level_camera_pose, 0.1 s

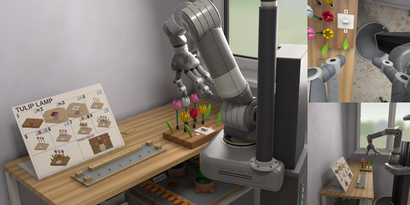R 124 557 1688, 21 98 -2, 68 -16 -71, 60, tips 0 -42 176, 30 125 157, 0 41 178, -30 125 157. Base. Camera 1608, -2 33 94, 100 6 0
R531639672521598498568484429060t500500500i500500500m500500500r500500500 B500500500

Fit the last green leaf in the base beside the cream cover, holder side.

R532636671521598497568483429060
